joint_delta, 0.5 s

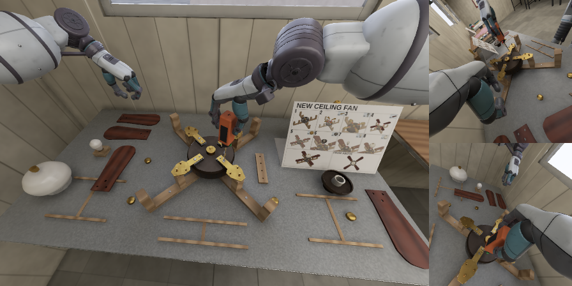R joints 133 43 -100 126 82 -50 29, 574 31 303, 1 1 -100, 50 87 1, 36, tips 21 29 153, 34 84 154, 9 86 154. L joints 117 67 -86 83 125 -84 -77, 703 440 277, 1 -1 -100, 2 100 -1, 6, tips 24 -39 133, 26 -78 136, 9 -54 93. Torso joints 430. Base. Camera 215 13 622, 66 11 -75, 16 -99 0

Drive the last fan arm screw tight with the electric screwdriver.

R496498496500495500502485t502526493i499487497m499487496 L500499500498500499500500t500500500i500500500m500500500 B500500500
